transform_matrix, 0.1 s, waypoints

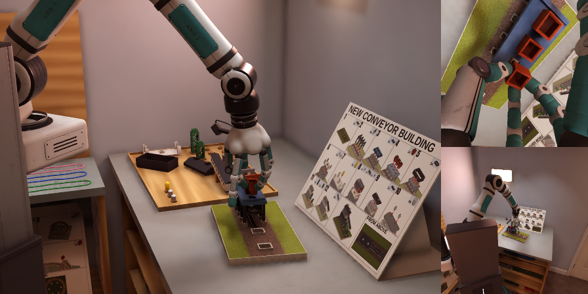R 335 -451 122, 15 -5 -99, 36 -93 10, 20, tips 0 -18 147, 98 -32 140, 12 16 147, -10 13 146, -101 -33 139. Base. Camera -912 -1141 661, 81 50 -30, 52 -85 -2
matrix: 0.920 0.362 0.149 0.335 0.372 -0.927 -0.048 -0.451 0.121 0.100 -0.988 0.122; gripper: 0.020; thumb: 0.000 -0.018 0.147; index: 0.098 -0.032 0.140; middle: 0.012 0.016 0.147; ring: -0.010 0.013 0.146; little: -0.101 -0.033 0.139
base: 0.000 0.000 0.000

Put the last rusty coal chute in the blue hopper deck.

matrix: 0.932 0.342 0.120 0.335 0.347 -0.937 -0.026 -0.451 0.104 0.066 -0.992 0.118; gripper: 0.006; thumb: 0.000 -0.014 0.145; index: 0.100 -0.033 0.139; middle: 0.010 0.011 0.144; ring: -0.009 0.013 0.146
base: 0.000 0.000 -0.001
